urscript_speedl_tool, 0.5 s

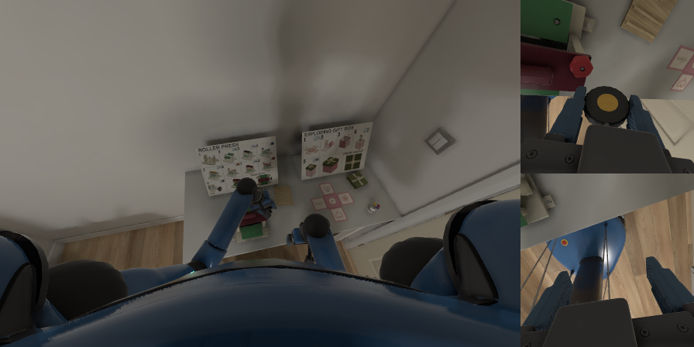R 168 749 142, 0 100 0, 100 0 6, 94. L 36 764 287, 38 93 0, 88 -36 31, 52. Base. Camera 941, 0 85 53, 100 0 0

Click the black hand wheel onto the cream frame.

speedl(in_tool([0.000, 0.000, 0.000, 0.00, 0.00, 0.00]), a=5) # right
rq_move(0) # right
speedl(in_tool([-0.002, 0.037, 0.036, 0.79, -0.24, 1.81]), a=5) # left
rq_move(140) # left
set_base([0.000, 0.000, 0.000])
